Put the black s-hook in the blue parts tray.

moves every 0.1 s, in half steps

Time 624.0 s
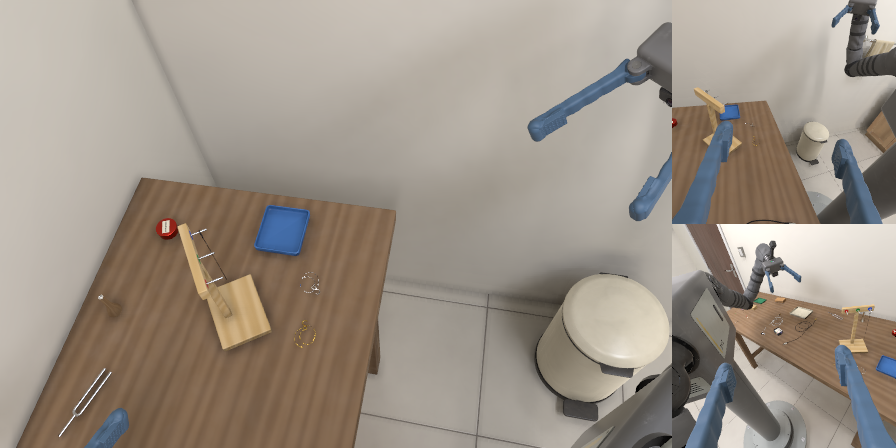C559 R557631339426542448444505583124e627683357 L448656274555539574581500441124e433695176

hold
R497500501501500498500
R494502501504502498492
R478508505508504495500
R457514508513506491488
R429524514515506488500
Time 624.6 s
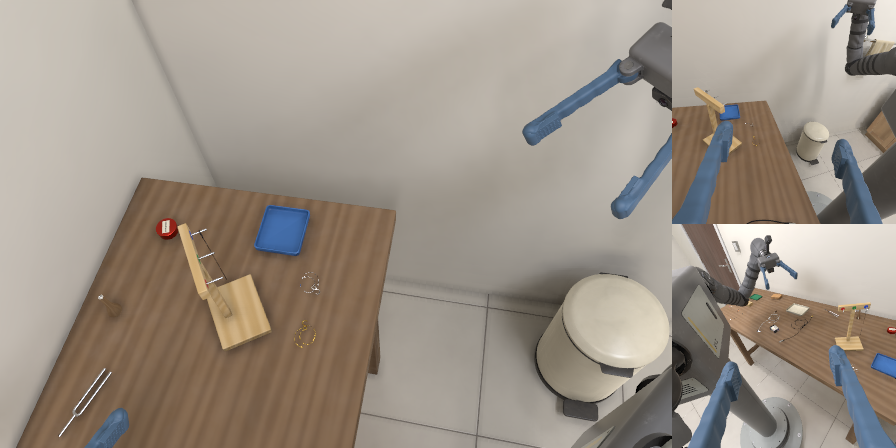C559 R554632339426546451446503584105e628681358 L448656274555539574581500441124e433695176

R408530517516506486488
R392536521516508486500e476456534
R382540522519508486487e461458539
R379542522518510487500e445460541
R378542524518510487487e434464541
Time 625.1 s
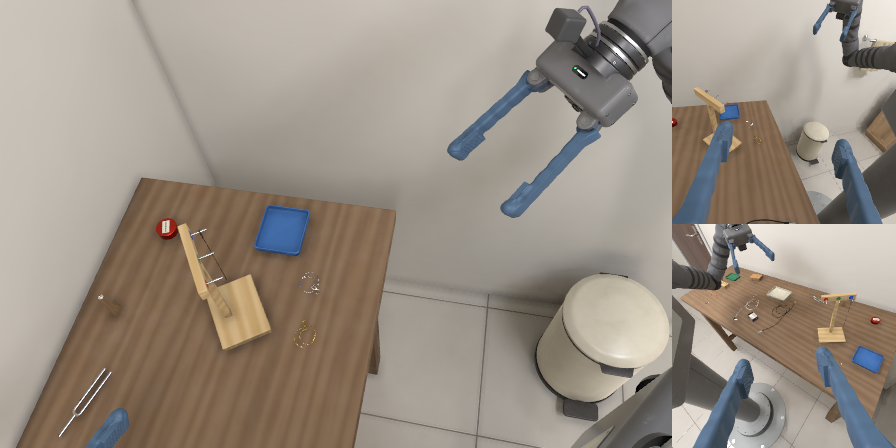C559 R531640344431561461450499587081e622670366 L448656274555539574581500441124e433694176

R378542524518510487500e420470539
R378544524519508489488e411474535
R379544522519508489500e404478531
R379546522519508489487e401480525
R379548522518510487500e397482520
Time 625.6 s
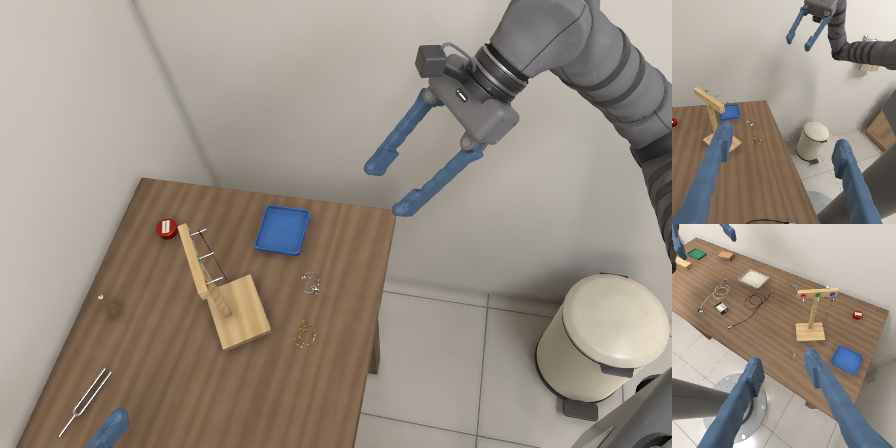C559 R504650349436572473454492589046e603664374 L448656274555539574581500441124e433694176

R379548522518510487490
R381550523518510487500
R381552523519508489500
R383554523520508487500
R383556523520508487500
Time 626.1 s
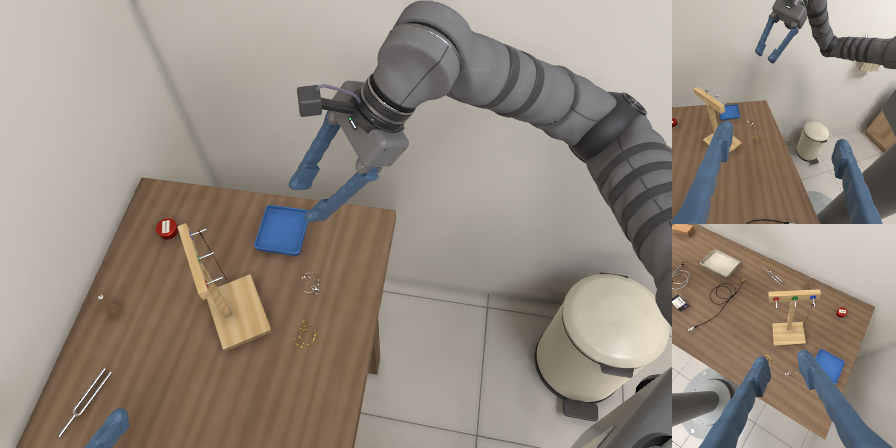C559 R478662354443581487458485590036e580659376 L448656274555539574581500441124e433695176

R386556522520510487500e397486486
R391558522518510487500
R402554520518508487500
R413550518519508489500e424466482
R432542513519508489500e440458486
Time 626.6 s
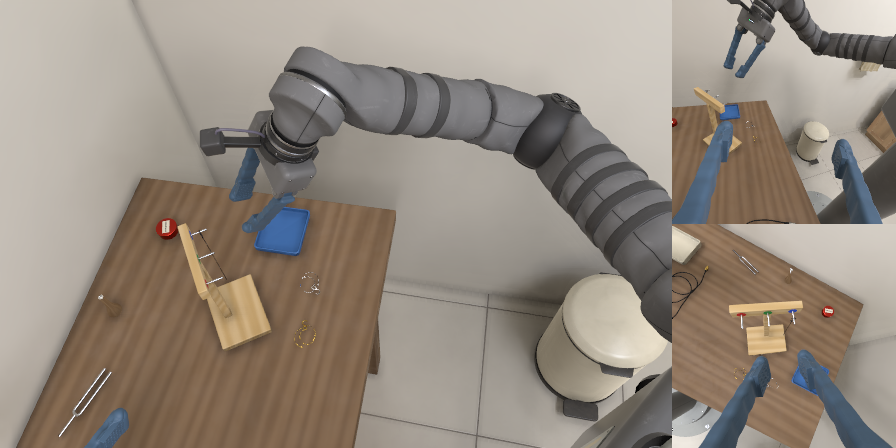C559 R455674359453588501461478589036e559654373 L448656274555539574581500441124e433695176

R450530511518508490500e454454490
R469520508513506491500e468464491
R482510505509504494500
hold
R497502501
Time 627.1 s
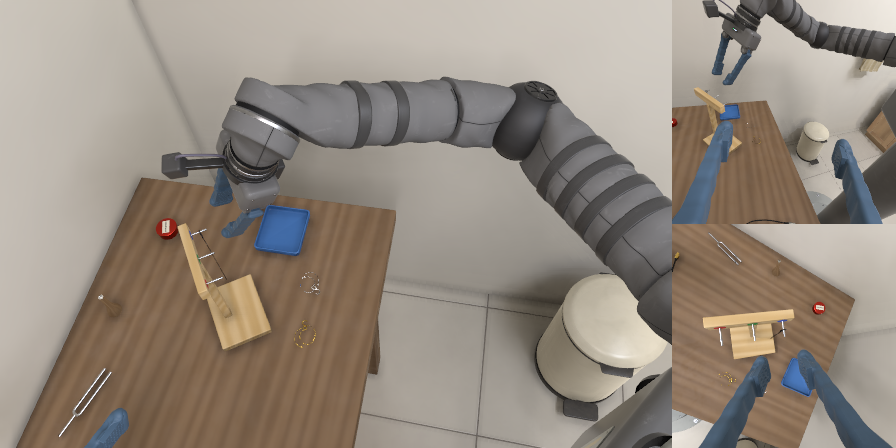C559 R448678361459590511463472589036e552647371 L448656274555539574581500441124e433695176

hold
hold
hold
R498502499
R489514498
R477530499
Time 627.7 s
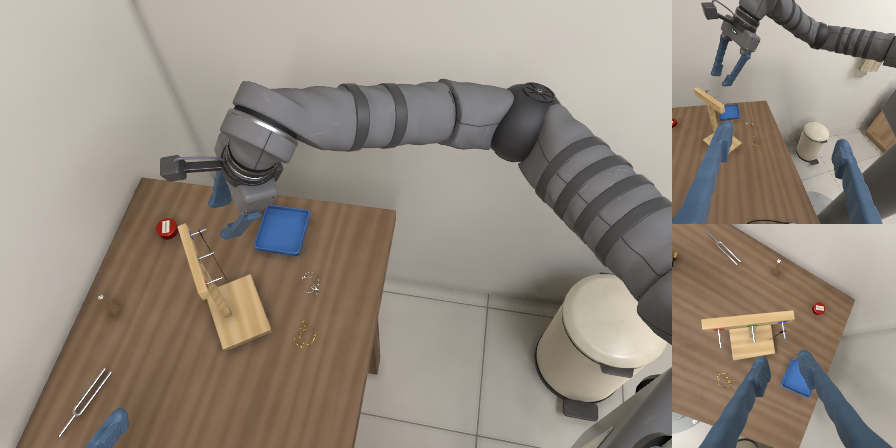C559 R446680361459590512463472589036e551647371 L448656274555539574581500441124e433695176

R460552500e475514487
R450568501502500501494e469518482
R448572503502500501500
R457564504502500501490
R470544502
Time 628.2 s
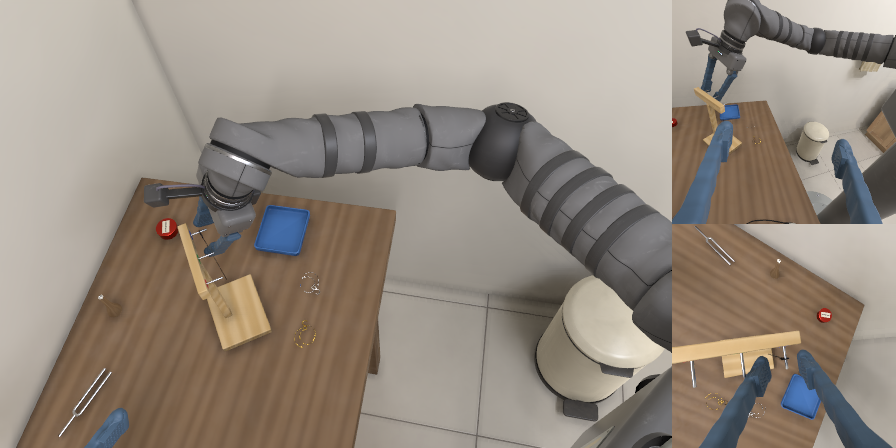C559 R437692361459590512463471588035e545652367 L448656274555539574581500441124e433695176

R485526502
R493512500
hold
hold
R500500500500500500474
hold
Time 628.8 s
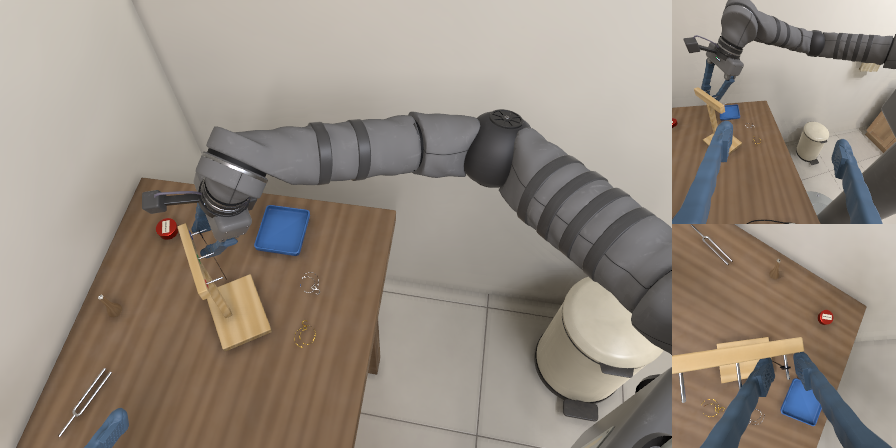C559 R435696361458590512463471588026e543653366 L448656274555539574581500441124e433695176

hold
hold
hold
hold
hold
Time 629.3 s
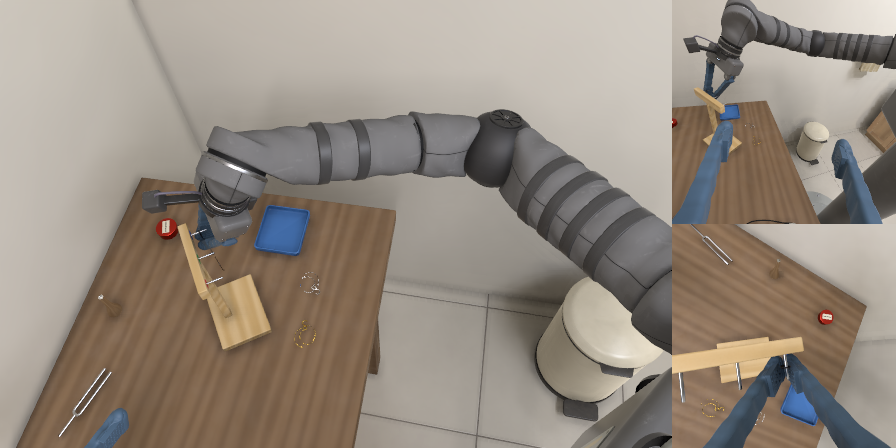C559 R435696361459590512463471588000e543653366 L448656274555539574581500441124e433695176

hold
R505496503
R513494506
R524490511
R532488513
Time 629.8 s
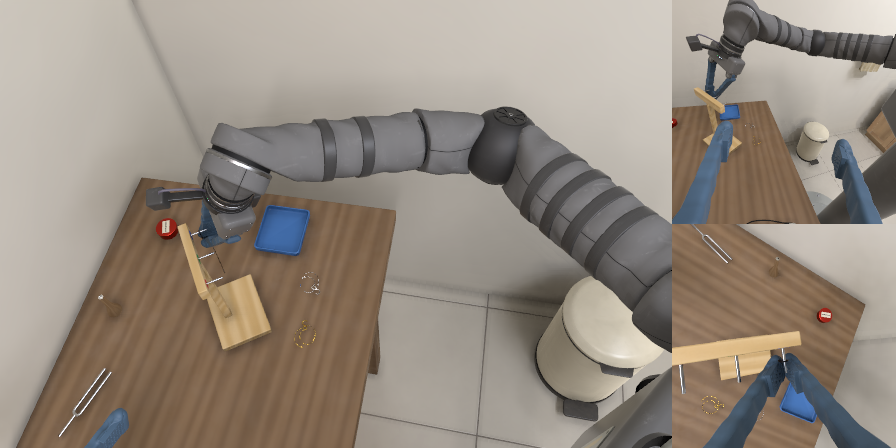C559 R436695362458590512463471588000e545653367 L448656274555539574581500441124e433695176

R536484514
R535484515
R532486513
R528488511
R519492507
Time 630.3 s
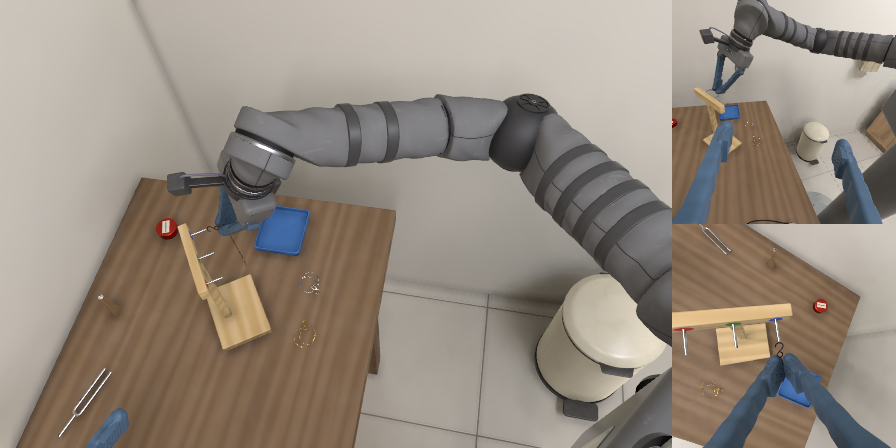C559 R444692365458590513463471588000e552652371 L448656274555539574581500441124e433695176

R509496504
hold
hold
hold
hold
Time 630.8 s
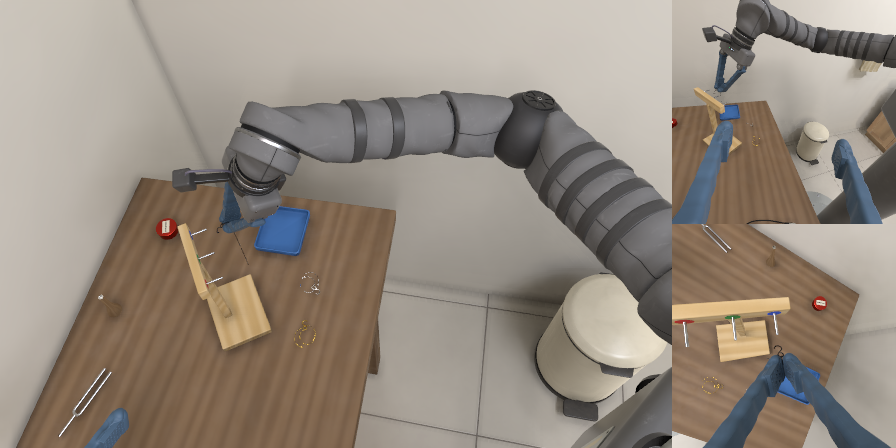C559 R446691366458590512463471588000e553651371 L448656274555539574581500441124e433695176

hold
hold
R501500506498502499500
R506502513497506501500
R513502528492512502500
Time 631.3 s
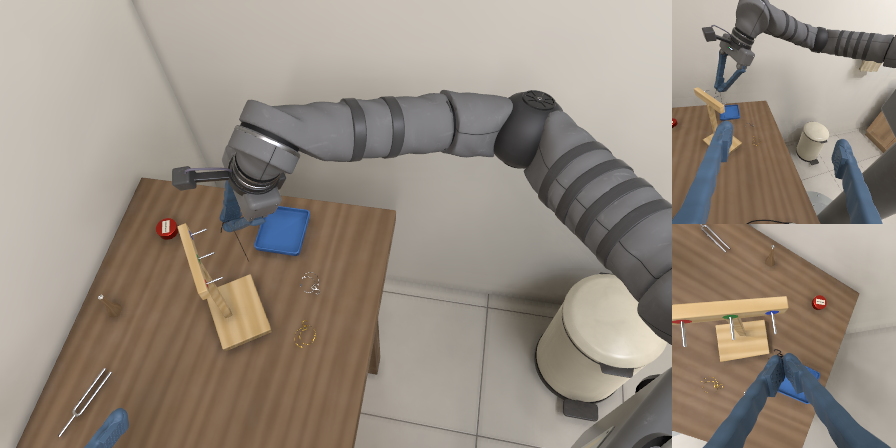C559 R446691366459590512464471589000e553651371 L448656274555539574581500441124e433695176

R521504542489518502500
R526506559486524503500
R531510570486526503500
R536522578485526505500e538526508
R537536576485526505500e537534505
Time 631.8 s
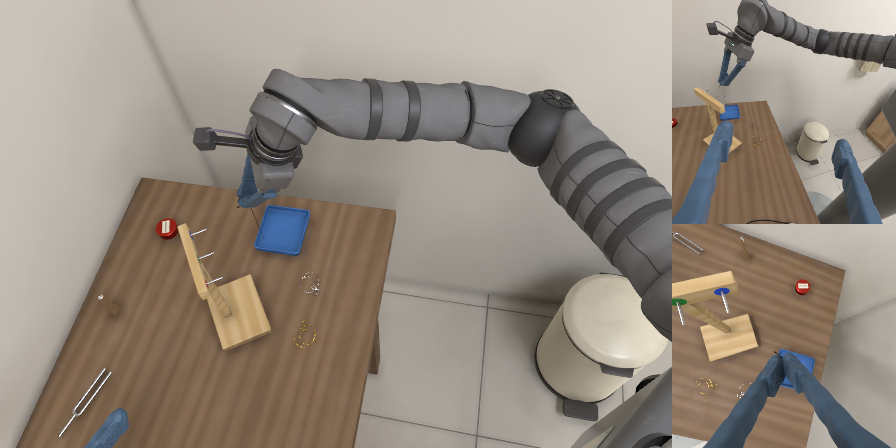C559 R451693378459590510479479595000e560654373 L448656274555539574581500441124e433695176

R531554567483526504500
R523570553485526502500
R516590534486526503500
R509604520486526503500
R505614508486526503500
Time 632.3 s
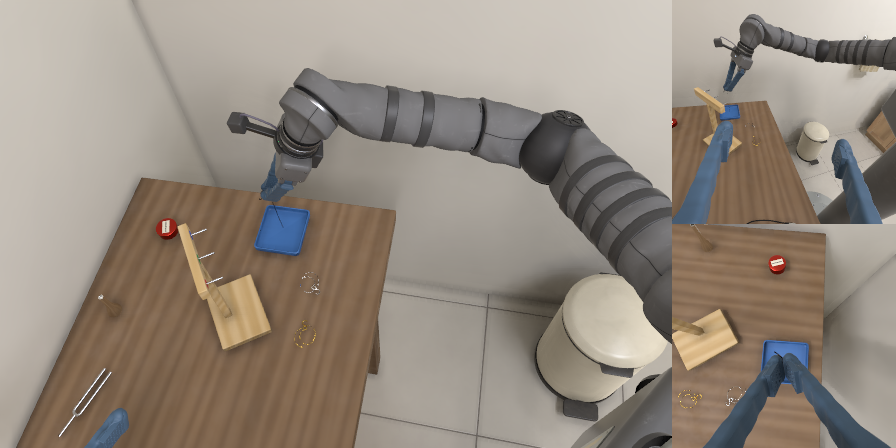C559 R457707390458591507499491600000e566665372 L448656274555539574581500441124e433695176

R501616503486524503500
R501608498491518503500
R503596499494512501500e502558475
R501578498
R500560500
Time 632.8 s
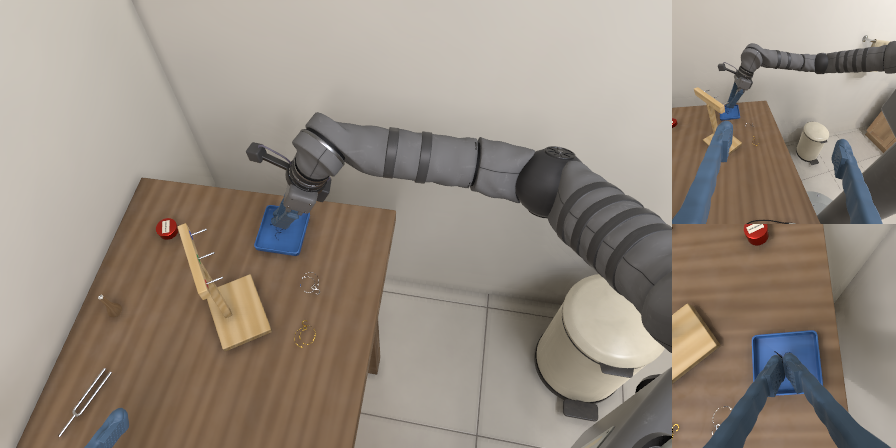C559 R457733390458591506513500599000e566678367 L448656274555539574581500441124e433695176

R500538500
R502522501
R500510500
hold
hold
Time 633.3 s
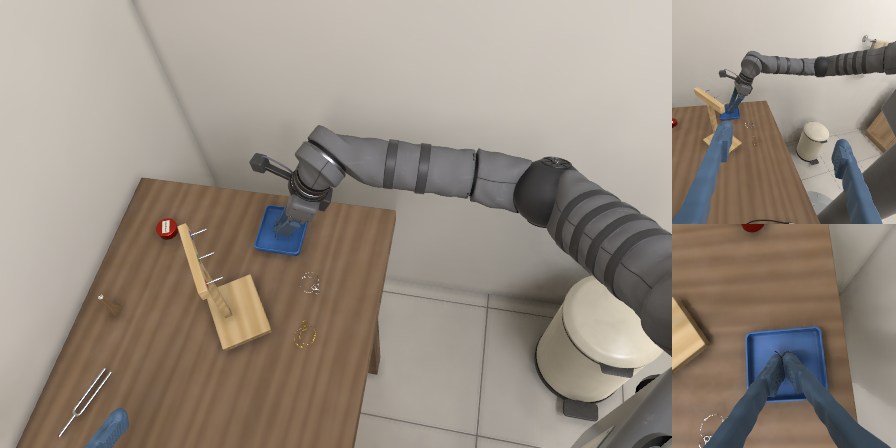C559 R457738391458590506513500599000e566680366 L448656274555539574581500441124e433695176

hold
R500500500499500502520
hold
hold
hold
hold
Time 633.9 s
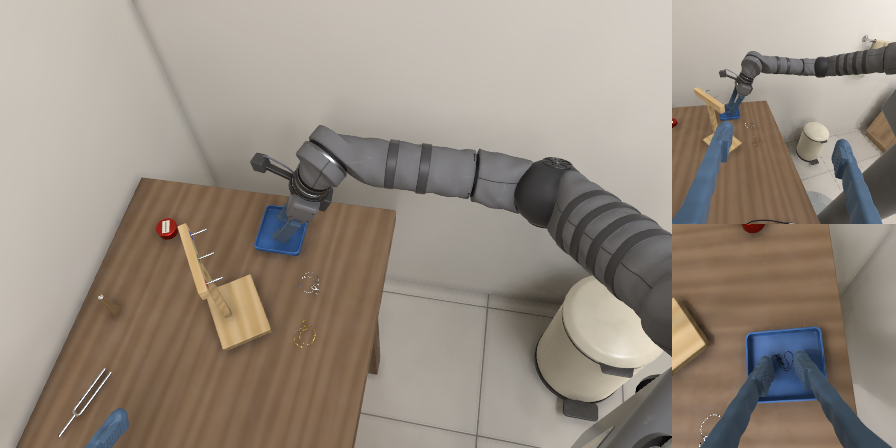C559 R457738391457590506513500599026e566680365 L448656274555539574581500441124e433695176

hold
R501490498500500500509
R503472499
R508446498500500500517
R515422498
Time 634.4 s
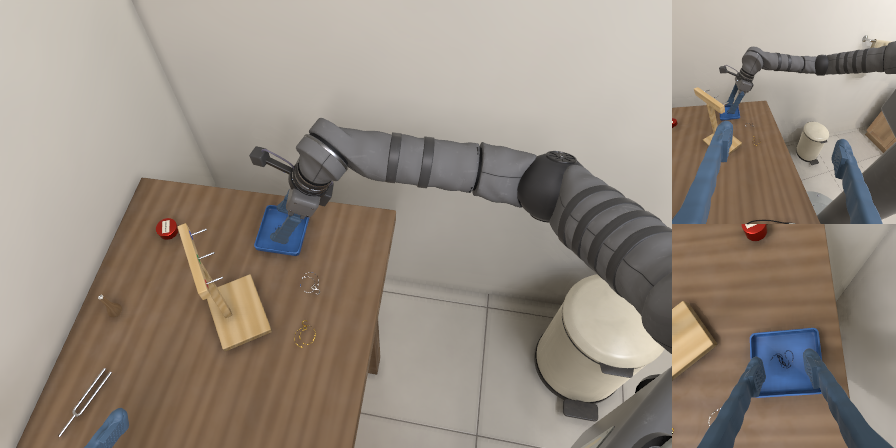C559 R458734390457590506514500599050e567679367 L448656274555539574581500441124e433695176

R524406496500500500510
R528400497
R528412497
R523436498
R514460497
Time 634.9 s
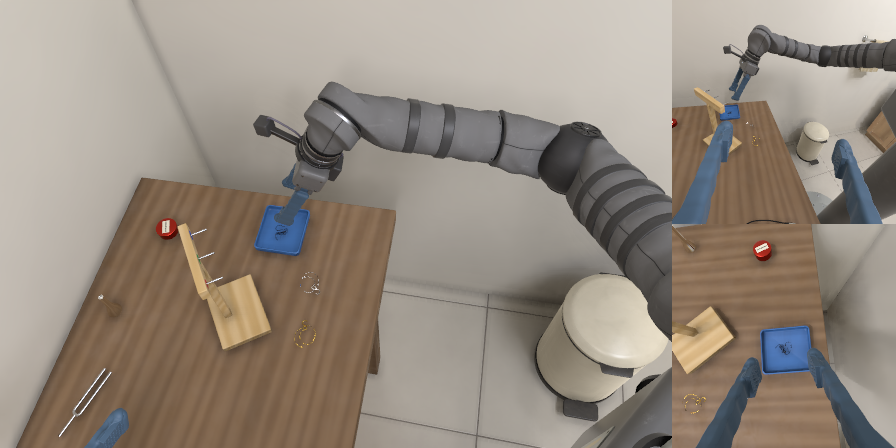C559 R464713390457590506514500599060e573669372 L448656274555539574581500441124e433695176

hold
hold
hold
hold
hold
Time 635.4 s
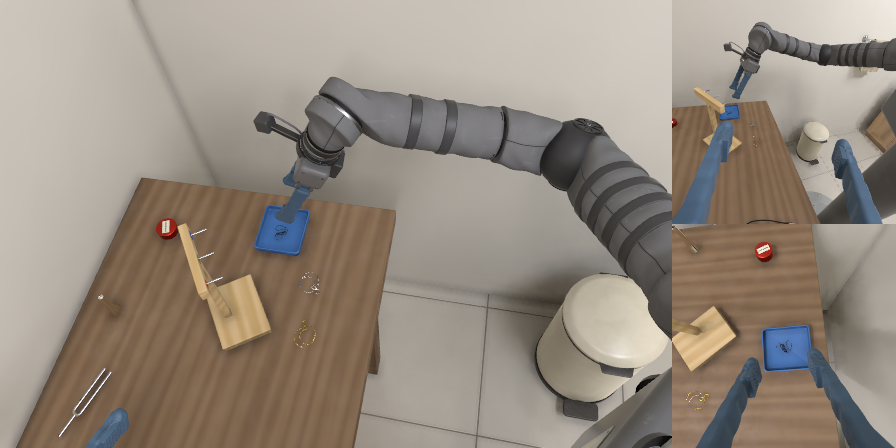C559 R464712389457590506514500599060e573668373 L448656274555539574581500441124e433695176

hold
hold
hold
hold
hold
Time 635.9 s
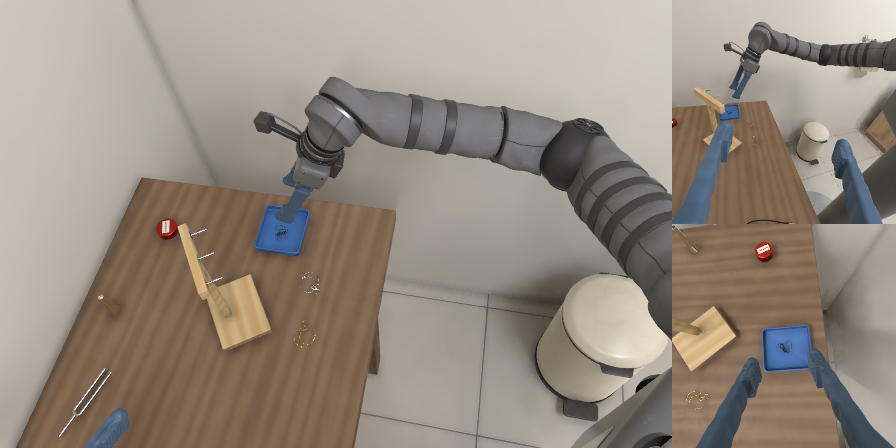C559 R464712389457590506514500599060e573668373 L448656274555539574581500441124e433695176

hold
hold
hold
hold
hold
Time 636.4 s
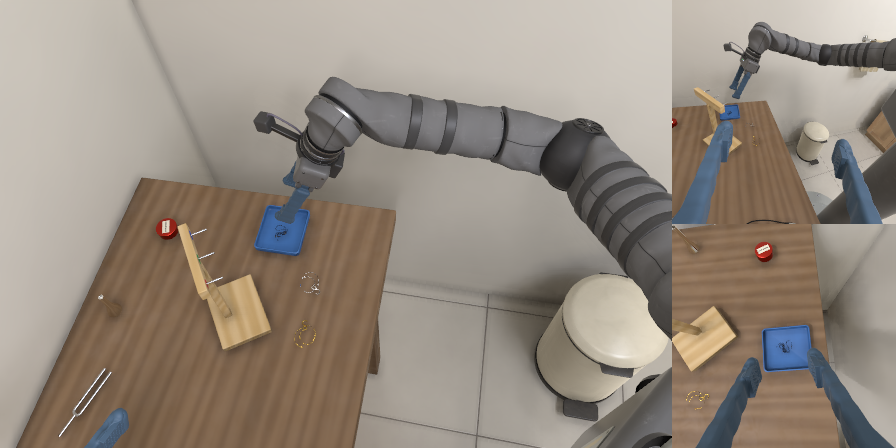C559 R464712389457590506514500599060e573668373 L448656274555539574581500441124e433695176

hold
hold
hold
hold
hold
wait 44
done
